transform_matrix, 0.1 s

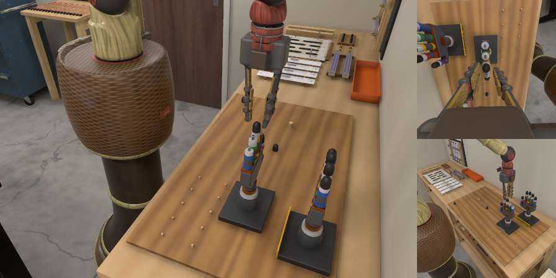R 594 -182 307, 0 -2 -100, -100 -7 0, 29. Base. Camera 783 -794 693, -37 72 -58, 89 46 0
matrix: 0.067 -0.998 0.000 0.594 -0.998 -0.067 -0.018 -0.182 0.018 0.002 -1.000 0.307; gripper: 0.029
base: 0.000 0.000 0.000

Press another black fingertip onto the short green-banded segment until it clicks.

matrix: 0.063 -0.998 -0.001 0.592 -0.998 -0.063 -0.017 -0.151 0.017 0.002 -1.000 0.323; gripper: 0.034
